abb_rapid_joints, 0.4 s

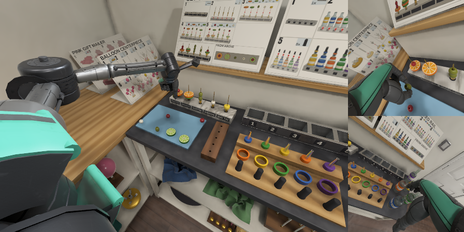R joints 72 56 -41 132 61 -103 58, 441 -176 281, 0 0 -100, 100 0 0, 96, tips 15 -12 123, 21 106 124, 4 106 125, -13 107 122, -28 104 102. L joints 99 70 -102 90 53 -70 89, 569 481 114, 7 -4 -100, -53 -85 0, 5, tips 15 -32 124, 16 -60 126, 6 -44 69, -10 -41 61, -21 -41 55. Torso joints 235. Base. Head 41 35. Camera 126 58 514, 53 53 -66, 65 -76 -9
T_ROB_R: MoveAbsJ [71.6,56.0,-41.2,132.0,61.2,-103.1,58.3], vmax, fine, tool0;
T_ROB_R: g_MoveTo 96.0;
T_ROB_R: Set_thumb [14.9,-12.0,123.1];
T_ROB_R: Set_index [21.1,105.6,124.2];
T_ROB_R: Set_middle [3.9,106.3,125.3];
T_ROB_R: Set_ring [-12.6,106.7,121.6];
T_ROB_R: Set_little [-28.2,104.4,102.2];
T_ROB_L: MoveAbsJ [98.9,70.5,-102.0,89.9,52.7,-70.1,89.0], vmax, fine, tool0;
T_ROB_L: g_MoveTo 5.3;
T_ROB_L: Set_thumb [15.0,-31.6,124.2];
T_ROB_L: Set_index [16.1,-60.0,125.9];
T_ROB_L: Set_middle [6.2,-43.7,68.8];
T_ROB_L: Set_ring [-9.6,-40.7,60.9];
T_ROB_L: Set_little [-21.3,-40.5,55.5];
Set_torso [234.9];
Set_base [0.0,0.0,0.0];
Set_head [40.8,35.4];

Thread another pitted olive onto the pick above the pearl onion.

T_ROB_R: MoveAbsJ [71.3,56.1,-41.3,132.1,61.0,-102.8,58.3], vmax, fine, tool0;
T_ROB_L: MoveAbsJ [101.7,58.0,-100.8,86.6,55.0,-78.4,93.8], vmax, fine, tool0;
T_ROB_L: g_MoveTo 0.0;
T_ROB_L: Set_thumb [15.9,-36.3,123.0];
T_ROB_L: Set_index [16.7,-55.5,124.7];
T_ROB_L: Set_middle [6.1,-43.5,68.9];
T_ROB_L: Set_ring [-9.7,-40.8,60.6];
T_ROB_L: Set_little [-21.4,-40.2,55.8];
Set_torso [236.5];
Set_base [0.0,0.1,0.0];
